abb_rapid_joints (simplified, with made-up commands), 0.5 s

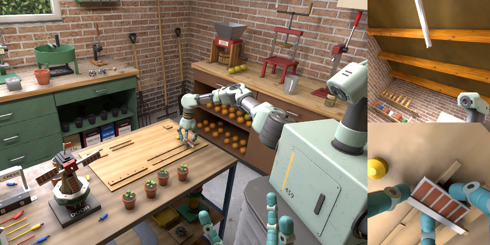R joints 102 102 -129 58 125 -78 -147, 152 -784 30, 0 0 -100, -55 83 0, 41, tips 0 -32 146, 29 18 147, -18 9 147. L joints 15 22 -9 135 -30 35 -89, 340 115 475, 5 -56 82, -6 82 57, 142, tips 0 82 147, 71 -41 147, -71 -41 147. Torso joints 401. Base. Camera 557 379 813, -27 -84 -48, -96 28 5
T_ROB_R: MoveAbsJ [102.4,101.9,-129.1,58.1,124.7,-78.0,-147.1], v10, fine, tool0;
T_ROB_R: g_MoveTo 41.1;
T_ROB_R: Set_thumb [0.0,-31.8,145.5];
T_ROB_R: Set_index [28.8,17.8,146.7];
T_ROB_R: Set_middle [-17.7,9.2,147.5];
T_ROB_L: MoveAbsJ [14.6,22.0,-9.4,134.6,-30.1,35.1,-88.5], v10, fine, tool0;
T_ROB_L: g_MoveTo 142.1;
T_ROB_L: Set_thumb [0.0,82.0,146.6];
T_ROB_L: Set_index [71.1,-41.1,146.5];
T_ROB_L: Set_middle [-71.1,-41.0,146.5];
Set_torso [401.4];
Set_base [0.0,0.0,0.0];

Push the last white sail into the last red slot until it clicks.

T_ROB_R: MoveAbsJ [96.9,105.7,-110.1,85.3,105.4,-82.6,-119.0], v300, fine, tool0;
T_ROB_R: g_MoveTo 26.5;
T_ROB_R: Set_thumb [0.0,-29.9,144.9];
T_ROB_R: Set_index [20.8,16.2,144.8];
T_ROB_R: Set_middle [-9.8,6.8,144.8];
T_ROB_L: MoveAbsJ [14.6,22.0,-9.4,134.4,-30.1,35.3,-88.6], v10, fine, tool0;
Set_base [0.0,-0.1,0.0];
